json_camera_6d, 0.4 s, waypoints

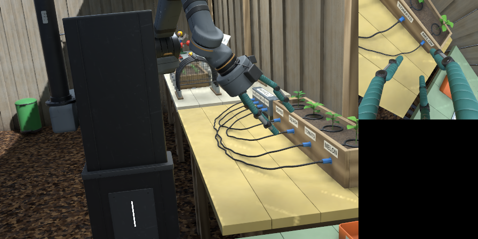R 268 2 1114, 67 69 26, 74 -67 -12, 83. Base. Camera 526, -9 -96 -28
{"arm": {"position": [0.268, 0.002, 1.114], "rotation": [-0.092, -0.269, 0.959, 0.735, -0.668, -0.117], "gripper": 0.083}, "base": [0.000, 0.000, 0.000]}

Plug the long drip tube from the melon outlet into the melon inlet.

{"arm": {"position": [0.268, 0.003, 1.114], "rotation": [-0.095, -0.271, 0.958, 0.735, -0.668, -0.116], "gripper": 0.102}, "base": [0.000, 0.000, 0.000]}
